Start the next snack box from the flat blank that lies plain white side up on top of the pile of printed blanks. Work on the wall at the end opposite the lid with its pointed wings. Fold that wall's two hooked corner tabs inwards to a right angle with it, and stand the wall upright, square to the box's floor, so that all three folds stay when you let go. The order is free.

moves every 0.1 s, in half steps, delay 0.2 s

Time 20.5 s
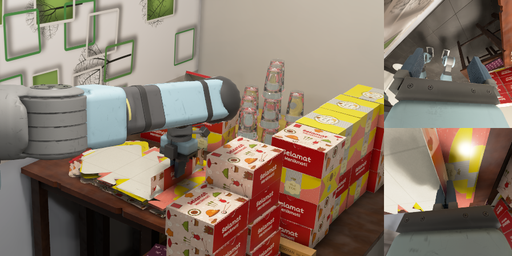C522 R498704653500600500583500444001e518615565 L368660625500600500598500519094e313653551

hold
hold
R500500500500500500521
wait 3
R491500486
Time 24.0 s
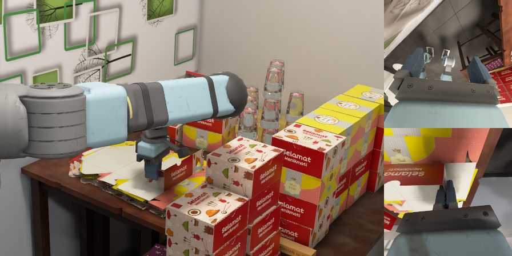C522 R481702642499600499454498411001e521612562 L368660626500600500598500519094e313652551

hold
hold
hold
R500500500500500500523
R499498499501500501527
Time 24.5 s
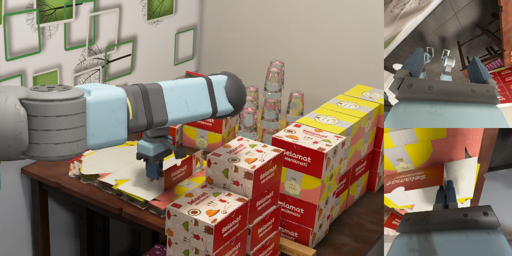C522 R482702643499600498444498417001e521612563 L368660625500600500598500519094e313653551

R499478499503500500500
R499456499501498499507
R498446496501484499500
R500450497500468500500
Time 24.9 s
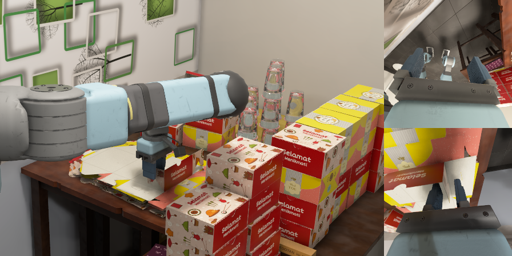C522 R482699643500600500444500417034e522611562 L368660626500600500598500519094e314653551

R519470517500446500500
R541492542500426500500e489496509
R550502552500418500500
R551500554500418500503
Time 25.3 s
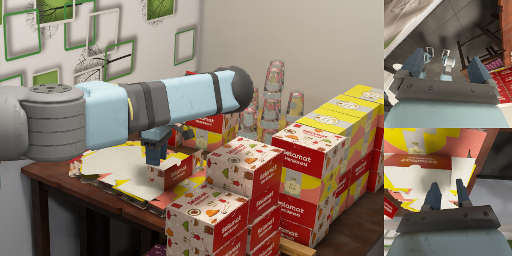C522 R484690645500600500473500404034e524608560 L368660625500600500598500519094e313653551

R551500551500418500500
R551500551500418500505
R550500552499418499500e463512526
R553500552500418497500e457510534
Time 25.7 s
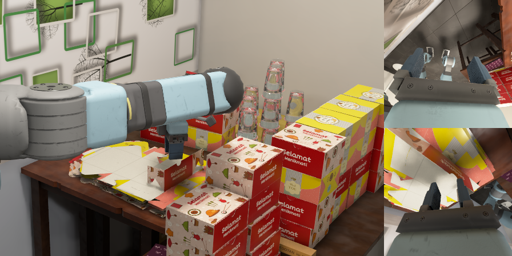C522 R496690657500600500534500406039e519610565 L368660625500600500598500519094e313653551

R551498554501418499500
R548504548500426500497
R535526533500468500500
R519546517501510499487
